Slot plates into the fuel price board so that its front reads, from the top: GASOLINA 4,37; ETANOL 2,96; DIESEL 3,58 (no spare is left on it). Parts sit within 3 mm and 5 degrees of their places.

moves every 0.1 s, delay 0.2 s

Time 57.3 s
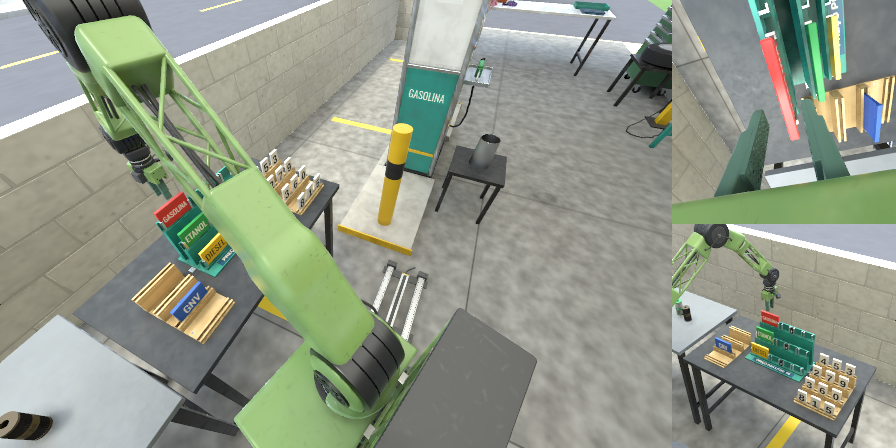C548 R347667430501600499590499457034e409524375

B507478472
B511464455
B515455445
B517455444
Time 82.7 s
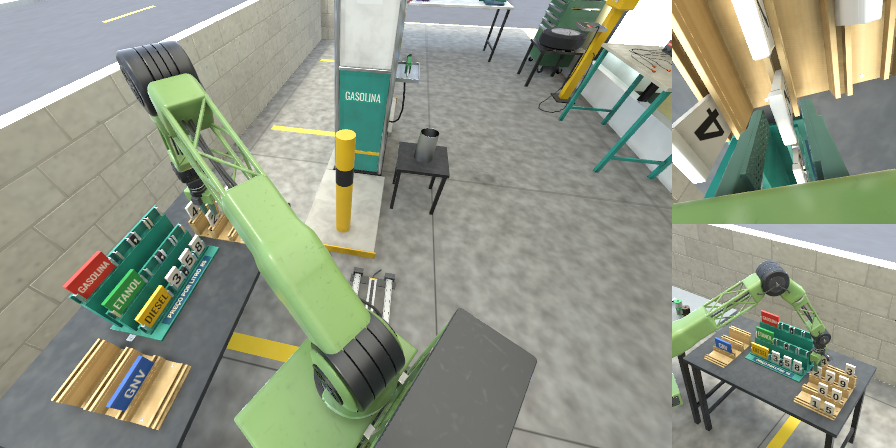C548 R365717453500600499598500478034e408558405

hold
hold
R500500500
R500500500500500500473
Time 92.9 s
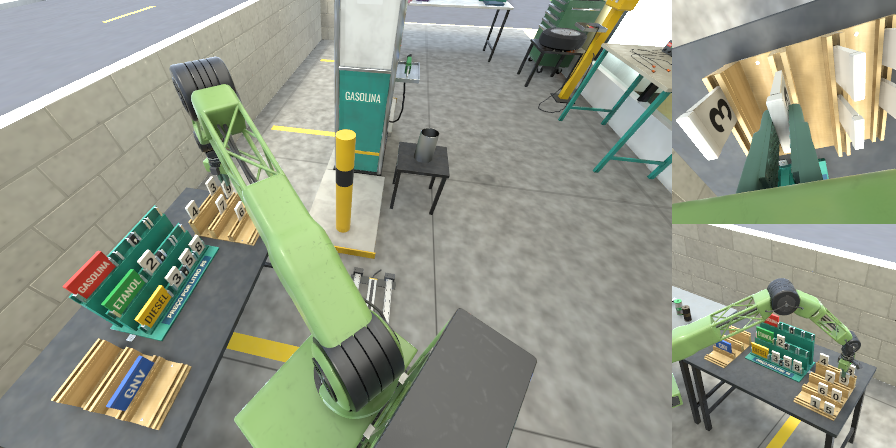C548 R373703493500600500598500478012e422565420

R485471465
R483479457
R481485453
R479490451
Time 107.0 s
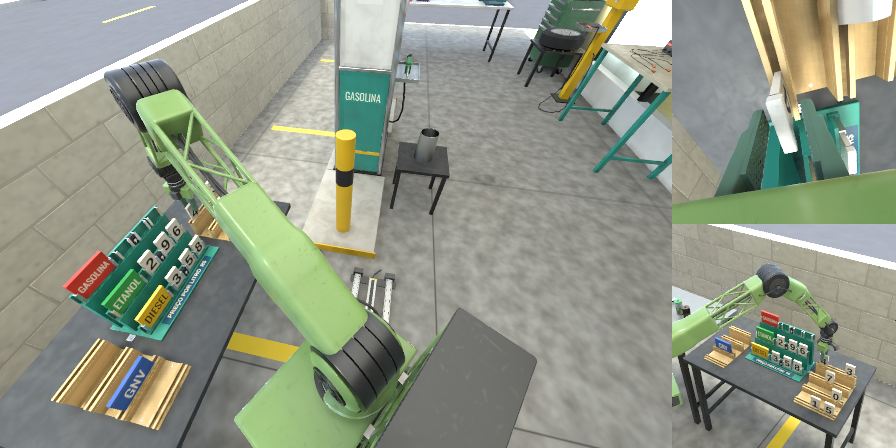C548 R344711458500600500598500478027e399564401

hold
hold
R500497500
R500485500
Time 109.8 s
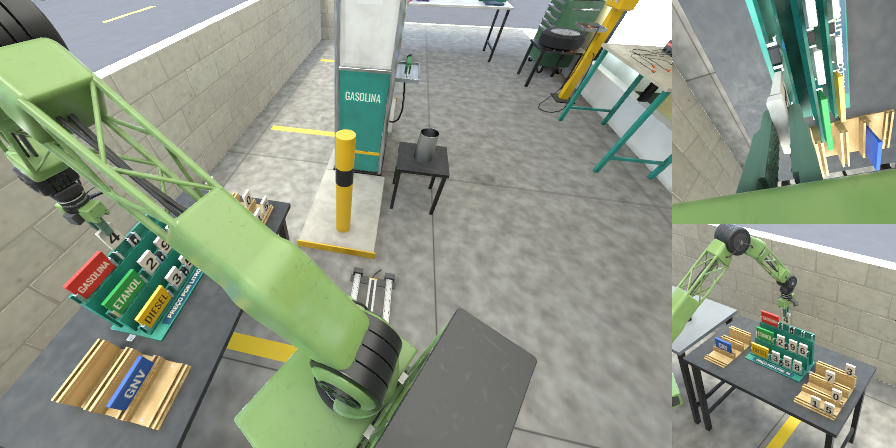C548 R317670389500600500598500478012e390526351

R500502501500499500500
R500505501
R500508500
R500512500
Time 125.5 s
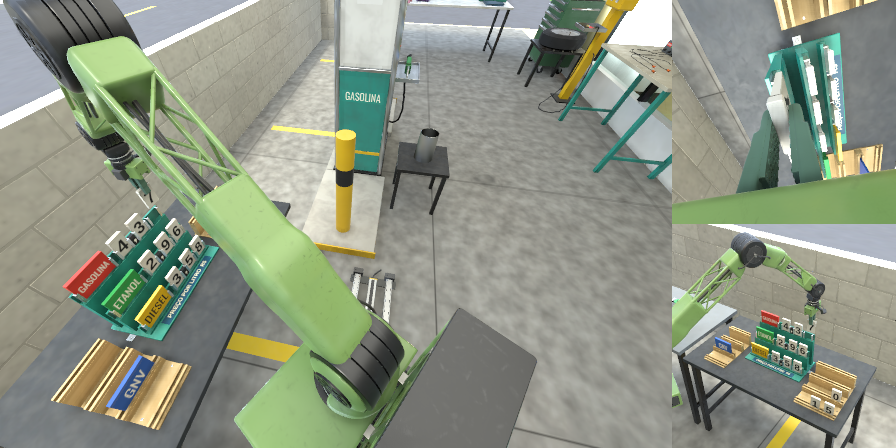C548 R328665430500600500598500478012e400531373

R498513499
hold
hold
R500500500
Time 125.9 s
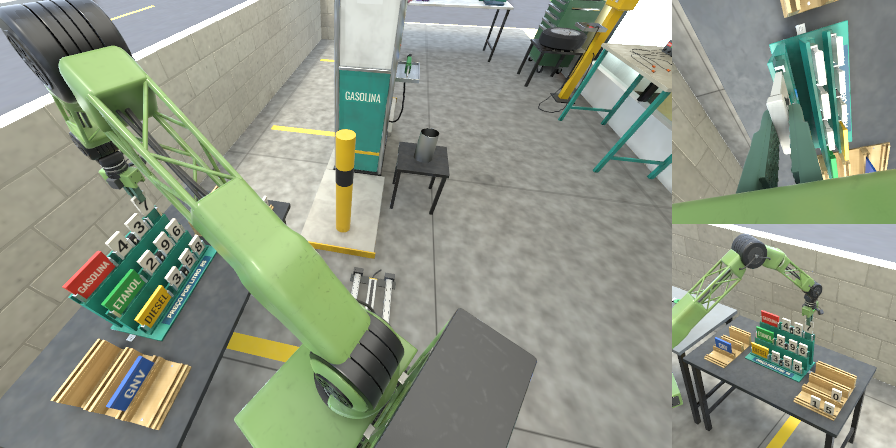C548 R325670427500600499598500478012e397534373

R500502500501499500500
R500504500
R500507500
R500512500
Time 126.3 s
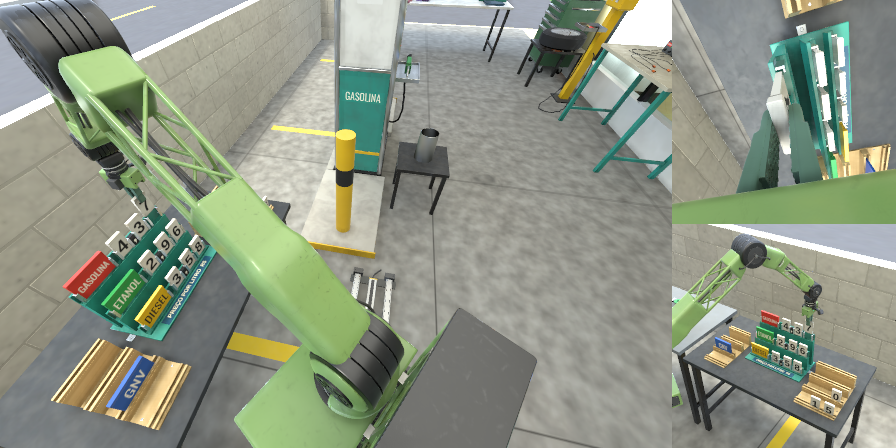C548 R325671427500600500598500479012e397534373

R500516500
R500519500
R500519500
R500513500
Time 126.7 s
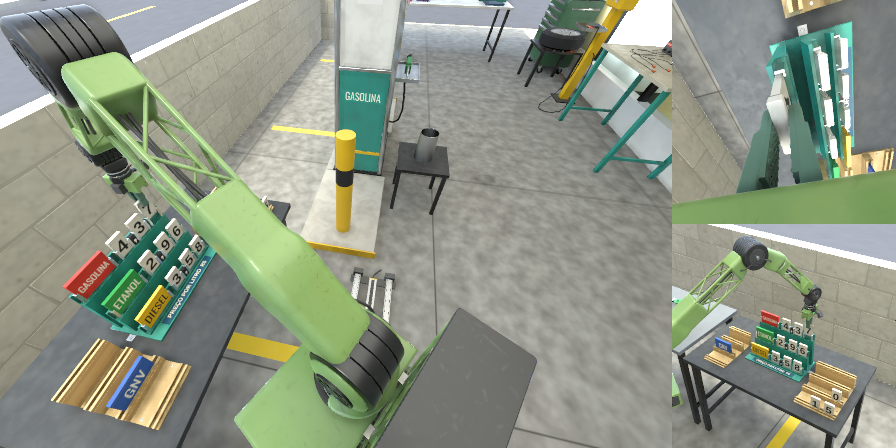C548 R325678427500600500598500479012e395538375

R500508500
hold
hold
hold
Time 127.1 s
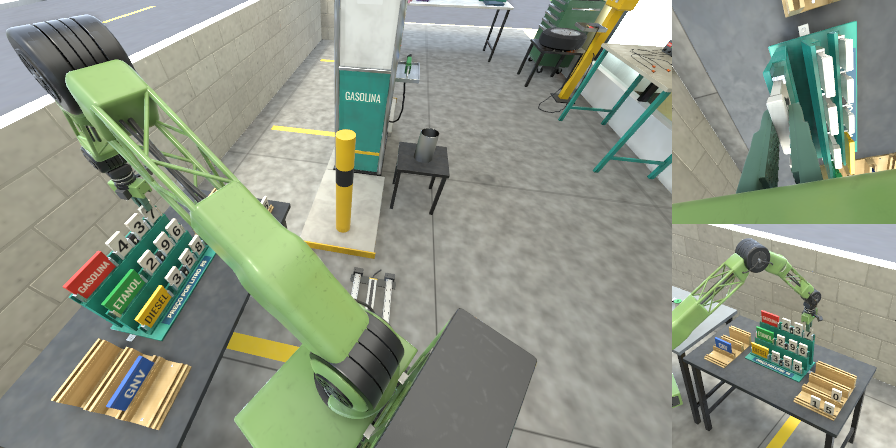C548 R325682427500600500598500479012e394540376

R500500500500500500522
hold
hold
hold
hold
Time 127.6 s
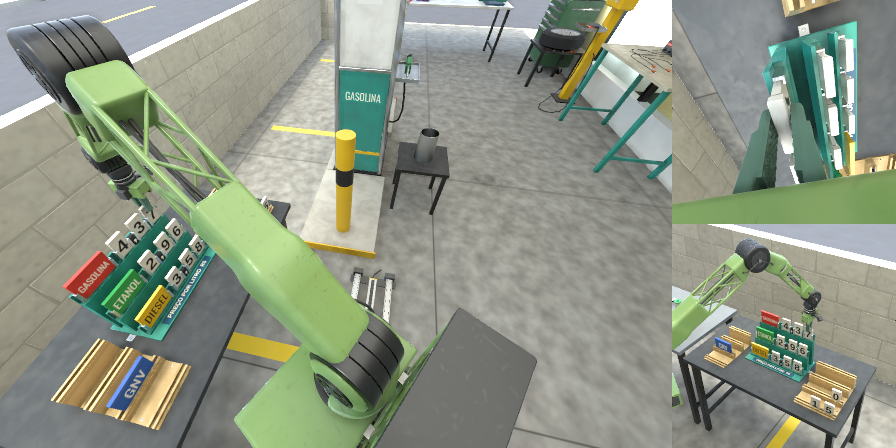C548 R325682427500600500598500479027e394541376

hold
hold
hold
R500488500
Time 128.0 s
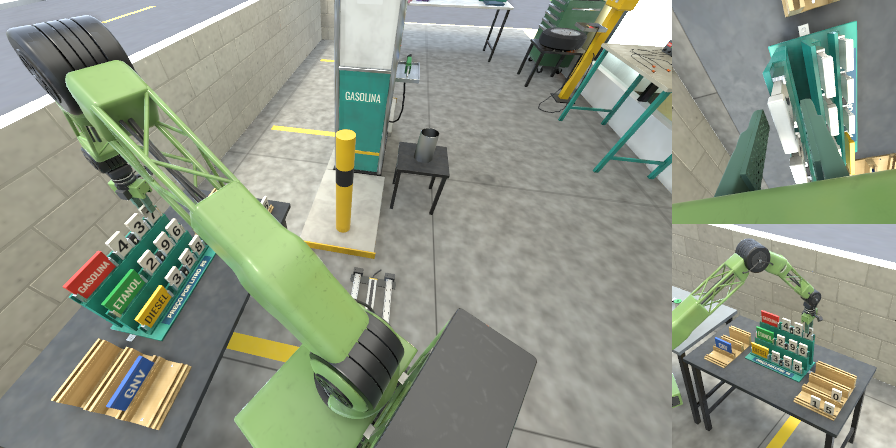C548 R325682427500600500598500479034e394541376

R501474500
R503462499
R506457498
R514458497
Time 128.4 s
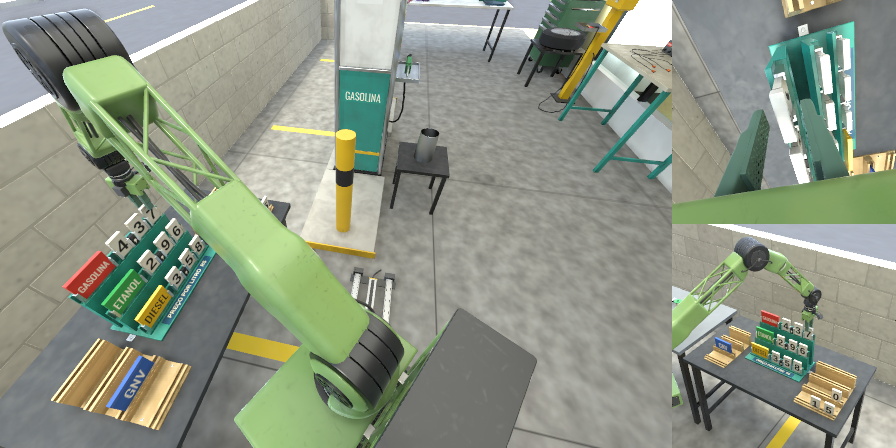C548 R326674427500600500598500479034e397534373

R523461495
R531467494
R536474493
R535482493
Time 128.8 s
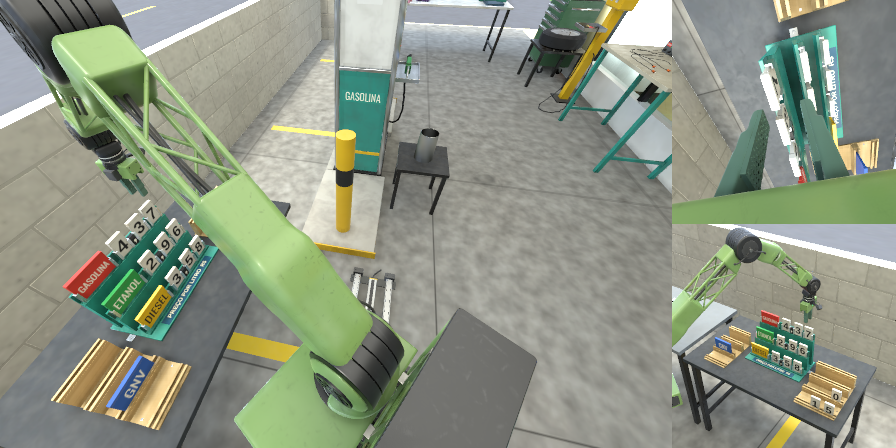C548 R333657426500600501598501479034e407520368

R529489493
R516496496
R505499499
hold
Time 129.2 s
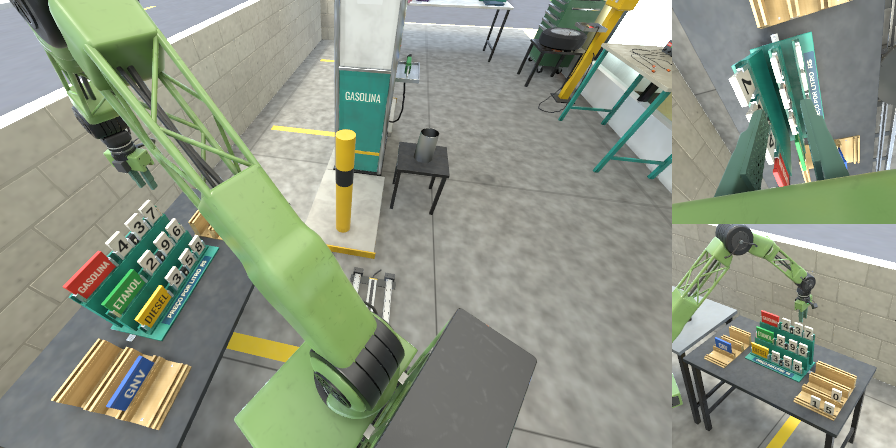C548 R347649422499600501598501479034e416511366

hold
hold
hold
hold
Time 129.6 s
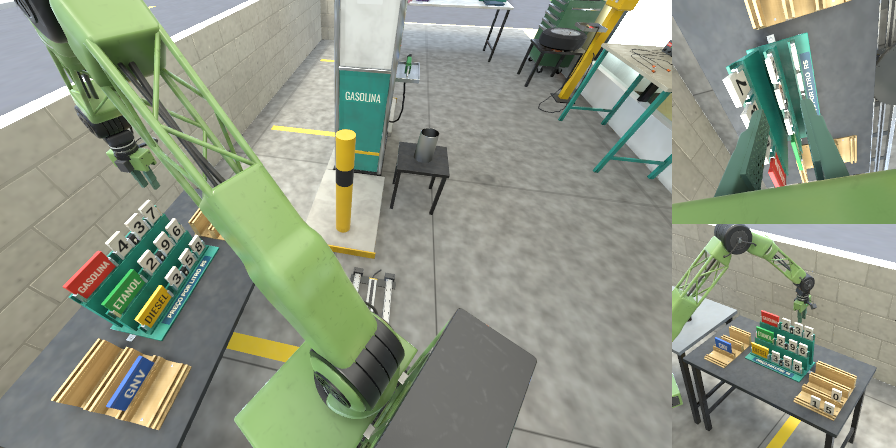C548 R348649422500600500598500479034e416511366

hold
hold
hold
hold
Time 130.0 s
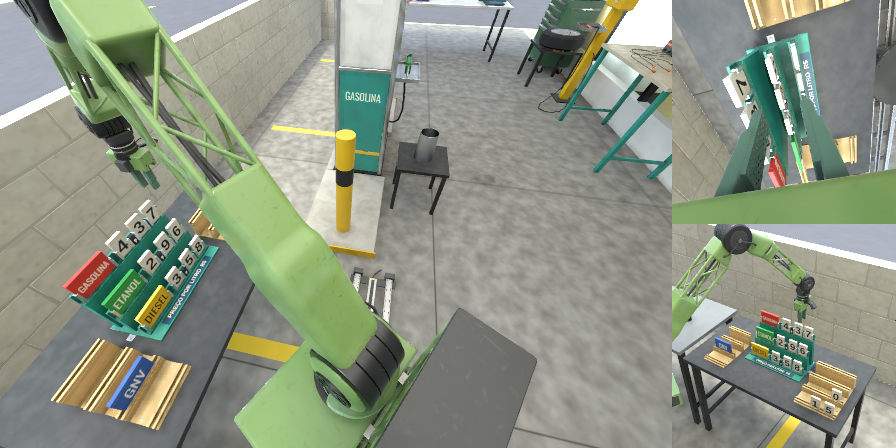C548 R348649422500600500598500479034e416512366

hold
hold
hold
hold
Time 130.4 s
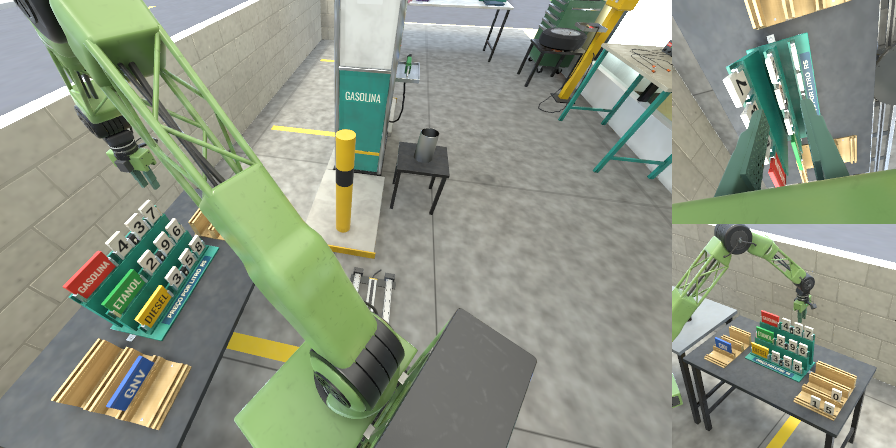C548 R348649422500600500598500479034e416512366

done
